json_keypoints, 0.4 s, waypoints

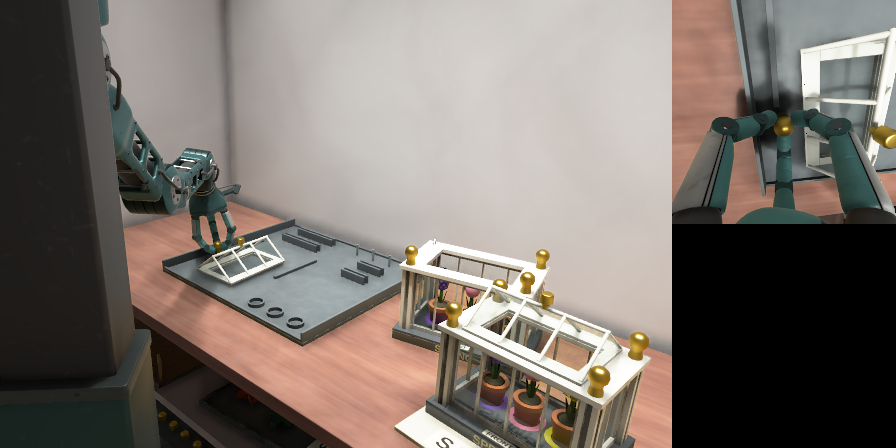R 667 -110 44, 3 -17 -99, -98 -18 0, 20, tips 0 -19 152, 16 9 153, -15 9 153. Base. Camera -649 -270 573, 94 -10 -34, -10 -100 2
{"arm": {"points": [663.4, -89.6, 162.1, 686.9, -106.3, 43.9, 647.8, -113.3, 43.8], "thumb": [0.0, -18.8, 152.3], "index": [15.7, 9.0, 152.6], "middle": [-15.2, 8.8, 152.6]}, "base": [0.0, 0.0, 0.000]}

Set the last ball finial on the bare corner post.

{"arm": {"points": [663.5, -89.6, 233.5, 679.7, -107.7, 115.3, 655.4, -112.0, 115.2], "thumb": [0.0, -10.3, 148.8], "index": [5.2, 2.5, 147.1], "middle": [-5.7, 3.3, 147.0]}}
